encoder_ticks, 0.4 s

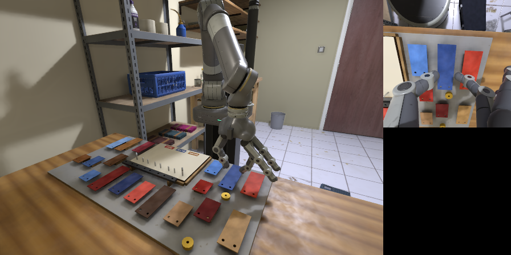R joints -17 27 20 107 -27 57 -63, 493 287 70, 0 0 -100, -1 100 0, 35, tips 0 -30 176, 30 125 157, 0 28 178, -30 125 157. Torso joints 663. Base. Camera 1014 457 408, -79 -51 -35, -53 85 -3
1850,2351,2273,3262,1744,2695,1336,35,0,-30,176,30,125,157,0,28,178,-30,125,157,663,0,0,2048

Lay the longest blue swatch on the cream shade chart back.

1847,2367,2269,3268,1743,2668,1349,35,0,-30,176,30,125,157,0,28,178,-30,125,157,663,0,0,2048
